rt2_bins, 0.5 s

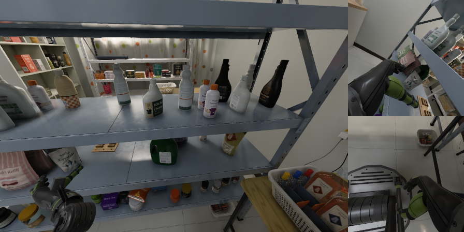R 61 -181 468, -30 48 -82, 73 -43 -53, 57, tips 15 11 124, 24 82 125, 7 82 125, -10 40 66, -22 39 60. L 427 371 1033, 95 25 -21, 25 -97 0, 96, tips 15 8 124, 21 -102 125, 4 -103 125, -13 -103 122, -27 -101 104. Base. Head -7 30. Camera 109 -11 1435, 86 -10 -50, -12 -99 0

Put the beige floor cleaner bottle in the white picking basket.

0 128 128 128 128 128 128 104 128 128 128 128 128 128 128 128 128 128 128 128 128 128 128 152 171 208 127 130 104 0 128 128 128 128 128 128 128 128 128 128 128 128 128 128 128 128 128 128 128 128
